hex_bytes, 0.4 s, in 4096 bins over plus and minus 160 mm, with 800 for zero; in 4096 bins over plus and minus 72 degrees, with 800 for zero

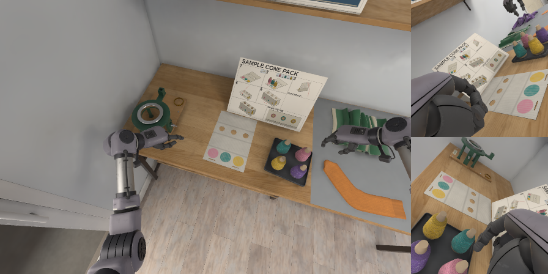R 521 687 321, 0 100 0, -82 0 57, 34, tips 15 13 124, 23 80 125, 5 43 75, -11 40 67, -27 38 60. L -157 714 347, 26 95 17, -81 31 -50, 0, tips 33 -78 95, 26 -110 121, 5 -40 64, -11 -38 59, -27 -36 55. Base. Camera 892, 0 88 47, 100 0 0

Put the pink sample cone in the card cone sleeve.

800800800800800800A4C800800800800800800800800800800800800800800800800800800800800800FFF80080080080080080080080080080080080080080080081382885E
